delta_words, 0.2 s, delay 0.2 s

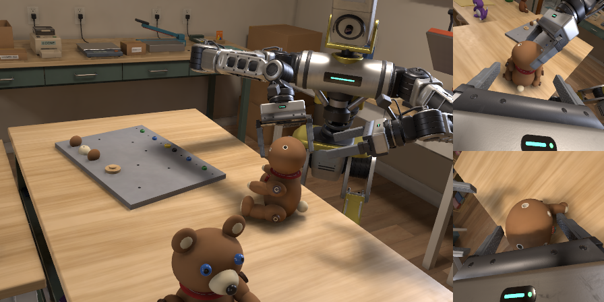R 187 453 1063, 14 79 -60, -98 20 4, 110. L 296 412 1022, -85 43 31, 34 0 94, 110. Base. Camera 625, 3 40 92, 100 -8 0

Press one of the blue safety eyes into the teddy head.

R left 31 up 47 away 28 tipaway 1 cw 2 tipleft 1 L right 0 B500500500
